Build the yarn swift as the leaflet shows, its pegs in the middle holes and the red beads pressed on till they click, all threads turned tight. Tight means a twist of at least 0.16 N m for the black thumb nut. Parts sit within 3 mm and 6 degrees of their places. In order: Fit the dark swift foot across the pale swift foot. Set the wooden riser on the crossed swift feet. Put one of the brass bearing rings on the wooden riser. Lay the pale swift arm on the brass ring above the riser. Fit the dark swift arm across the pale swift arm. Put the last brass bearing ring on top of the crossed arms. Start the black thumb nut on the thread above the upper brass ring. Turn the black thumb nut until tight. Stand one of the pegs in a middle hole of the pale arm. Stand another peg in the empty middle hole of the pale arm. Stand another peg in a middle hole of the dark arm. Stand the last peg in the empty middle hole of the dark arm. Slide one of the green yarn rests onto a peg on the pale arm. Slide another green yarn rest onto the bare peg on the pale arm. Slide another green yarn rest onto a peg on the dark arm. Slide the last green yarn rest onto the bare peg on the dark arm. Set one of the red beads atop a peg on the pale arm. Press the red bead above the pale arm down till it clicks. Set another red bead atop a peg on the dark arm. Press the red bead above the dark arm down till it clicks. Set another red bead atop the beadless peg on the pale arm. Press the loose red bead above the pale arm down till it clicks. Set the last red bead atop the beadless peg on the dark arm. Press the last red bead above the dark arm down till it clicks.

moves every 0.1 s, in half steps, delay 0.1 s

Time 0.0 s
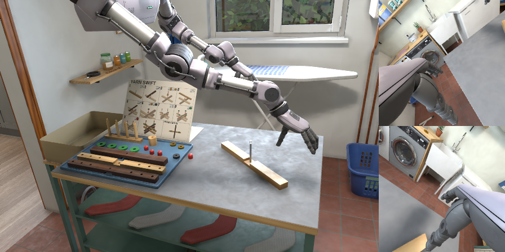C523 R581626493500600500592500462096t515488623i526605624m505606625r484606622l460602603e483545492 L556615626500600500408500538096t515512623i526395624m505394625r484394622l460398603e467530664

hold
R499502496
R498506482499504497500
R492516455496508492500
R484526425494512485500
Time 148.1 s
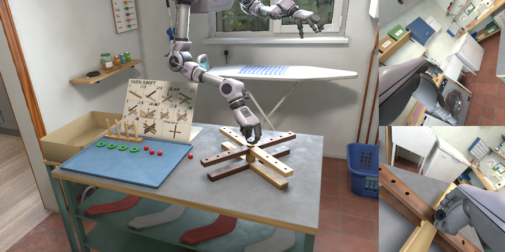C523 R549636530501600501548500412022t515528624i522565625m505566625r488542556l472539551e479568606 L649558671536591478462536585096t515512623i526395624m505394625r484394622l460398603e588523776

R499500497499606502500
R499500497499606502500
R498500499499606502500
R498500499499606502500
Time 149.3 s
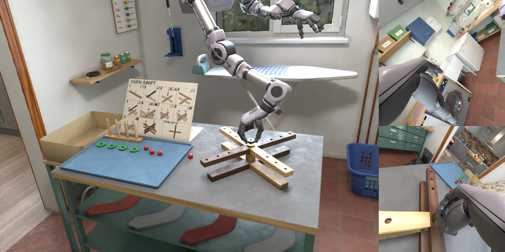C523 R548636529500600500402500518022t515527624i522564625m505565625r488542556l472539551e527558586 L649558671536591477462536585096t515512623i526395624m505394625r484394622l460398603e588523776

R500500500500552500500
R500500500501526498500
hold
hold
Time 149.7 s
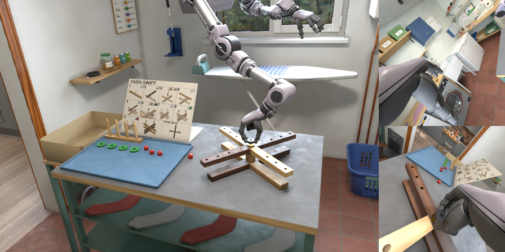C523 R548636529500600500412500548022t514527624i522564625m505565625r488542556l472539551e531552577 L649558671536591477462536585096t515512623i526395624m505394625r484394622l460398603e588523776

hold
R500500500500500500500t501513497i500493499m500494498
Rt500502500i500499500m500499500
Rt500499500i500501500m500501500
hold
Rt500500499i500501500m500501500
Rt500499500
Rt500496500i500504500m500504500
Rt501493500i501508500m500507500r500499504l500499503
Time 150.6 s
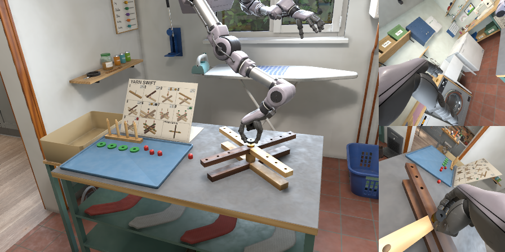C523 R548636529501600500412501548028t514524624i522567625m505568625r488542556l472539551e531552577 L649558671536591477462536585096t515512623i526395624m505394625r484394622l460398603e588523776

Rt501495500r500499505l500498505
Rr500499505l500498505
Ri500501500r500499505l500499505
Rr500499504
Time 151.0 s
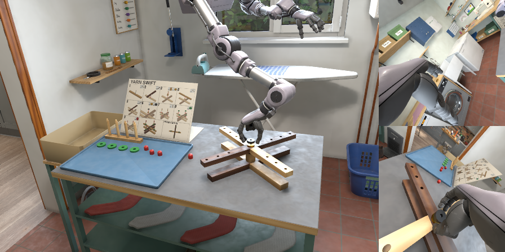C523 R548636529501600500412501548040t515519624i523574625m505574625r489541562l473537556e531552577 L649558671536591477462536585096t515512623i526395624m505394625r484394622l460398603e588523776

R500500500500492500500r500499503
R500500500500472500500r500500502
R502500501500448500500
R501502503500422500500
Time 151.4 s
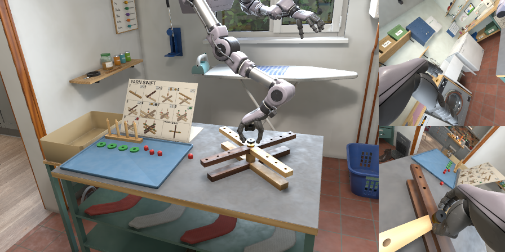C523 R548636529501600500407501536041t515519624i523574625m505575625r489540566l473537559e530553579 L649558671536591477462536585096t515512623i526395624m505394625r484394622l460398603e588523776

R501502503500406500500
R499502502497398501500
R500500500497396501500
R501500503498396499500
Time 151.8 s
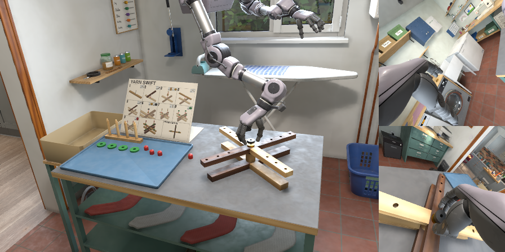C523 R549636529500600500404501471041t515519624i523574625m505575625r489540566l473537559e522562592 L649558671536591478462536585096t515512623i526395624m505394625r484394622l460398603e588523776

R499500502498394499500
R499500502498394499500
R499500502498394499500
R499500502498396499500
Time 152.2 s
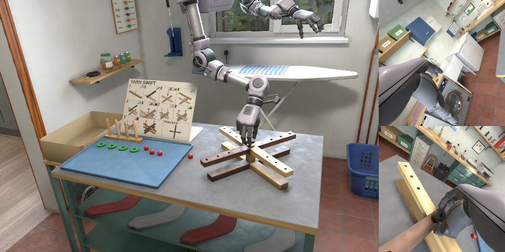C523 R549636530500600501443501418041t515519624i523574625m505575625r489540566l473537559e506569606 L649558671536591478462536585096t515512623i526395624m505394625r484394622l460398603e589523776

R499500502498394499500
R500500500499394497500
R498500499501394498500
R498500499501394498500
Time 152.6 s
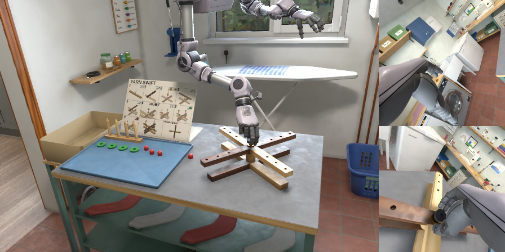C523 R549637530499600500523500403041t515519624i523574625m505575625r489540566l473537559e489570610 L649558671536591477462536585096t515512623i526395624m505394625r484394622l460398603e589523776

R498498499501396498500
R500498500501396498500
R501498498501392498500
R501500498501392498500
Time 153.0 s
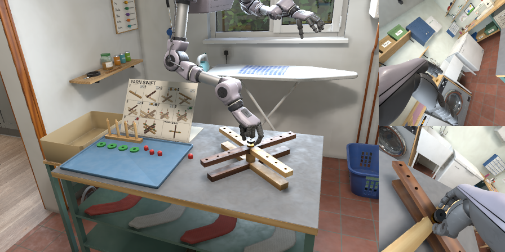C523 R548637530499600499583501444041t515519624i523574625m505575625r489540566l473537559e475567601 L649558671536591477462536585096t515512623i526395624m505394625r484394622l460398603e588523776

R501498498503394499500
R501498498503396499500
R501496498503396499500
R501498498503394499500
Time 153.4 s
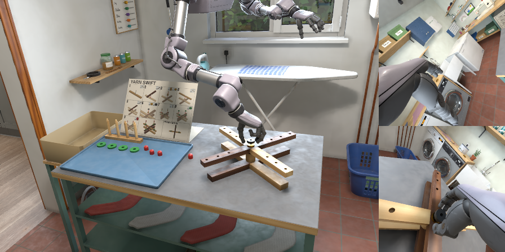C523 R548637530499600498599501517041t515519624i523574625m505575625r489540566l473537559e474562584 L649558671536591477462536585096t515512623i526395624m505394625r484394622l460398603e588523776

R501498498504396499500
R501498498504394501500
R501496498502394501500
R503496499502398501500
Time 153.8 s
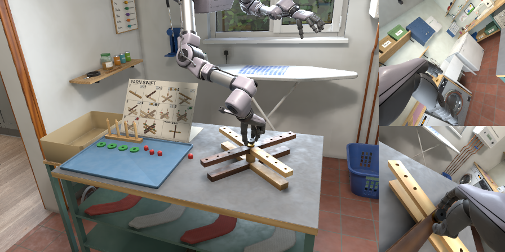C523 R548637530500600499568501573041t515519624i523574625m505575625r489540566l473537559e492559572 L649558671536591478462536585096t515512623i526395624m505394625r484394622l460398603e588523776

R502498501501408503500
R504496501501422503500
R501498503501446503500
R500498500501474503500
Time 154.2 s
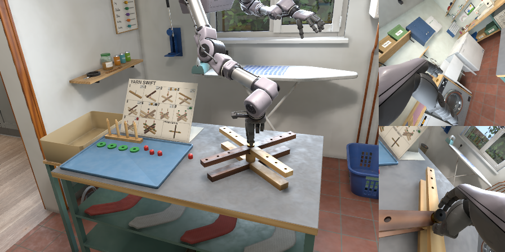C523 R548636530502600499505501600041t515519624i523574625m505575625r489540566l473537559e514553567 L649558671536591478462536585096t515512623i526395624m505394625r484394622l460398603e588523776

R500498500
hold
hold
Rt500502500i500497500m500497500
R500500500t500504500i500495500m500495500
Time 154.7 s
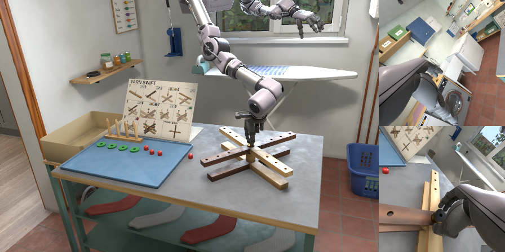C523 R548636530501600500498500600041t515519624i523574625m505575625r489540566l473537559e519551567 L649558671536591477462536585096t515512623i526395624m505394625r484394622l460398603e588523776

Rt500504500i500495500m500495500
Rt500504500i499495500m500495500
Rt500503500i499495500m500495500
Rt500503500i499494500m500495500
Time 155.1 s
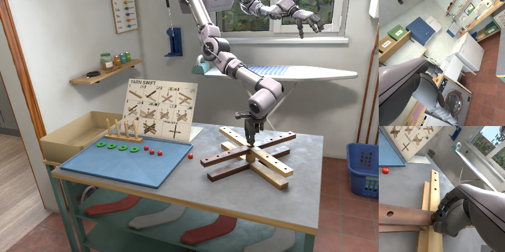C523 R548636530501600500498500600031t515523624i522569625m505569625r489540566l473537559e519551567 L649558671536591477462536585096t515512623i526395624m505394625r484394622l460398603e588523776

Rt500503501i500500499m500500499
Rt500504500i500501499
Rt500506499i499494499m500495499r500500499
Rt501513496i499488498m500490497r500500497l500501498
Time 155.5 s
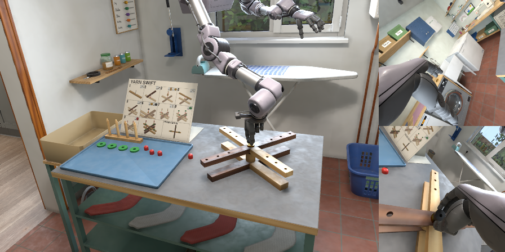C523 R548636530501600500498500600027t515525625i522567625m505567625r489540566l473537559e518551567 L649558671536591477462536585096t515512623i526395624m505394625r484394622l460398603e588523776

Rt502520493i499484496m500486495l500500497
Ri499486496r500500497
R499500497500508500500t502521493m500489496r500500497l500500498
R499500497500528500500m500490496r500500497l500500498
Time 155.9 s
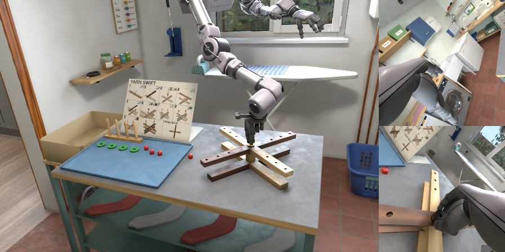C523 R548636530500600500498500600023t515527624i522565626m505565625r489540563l473537556e519551567 L649558671536591478462536585096t515512623i526395624m505394625r484394622l460398603e588523776

R499500497500552500500r500500497l500500498
R498500499500578500500
R498500499500594500500t504520494r500501497l500501498
R498500499501604498500
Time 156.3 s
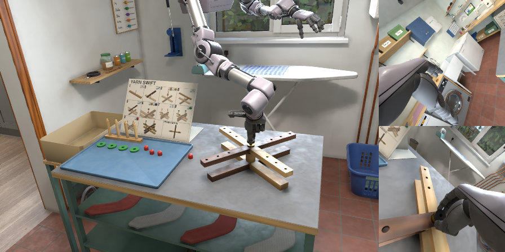C523 R548637530500600500531500595023t514527624i522566626m505565625r489540559l473537554e508555568 L649558671536591477462536585096t515512623i526395624m505394625r484394622l460398603e588523776

R498500499499606497500
R498500499499608497500r500501499l500501498
R500500500501606498500
R497500501501608498500
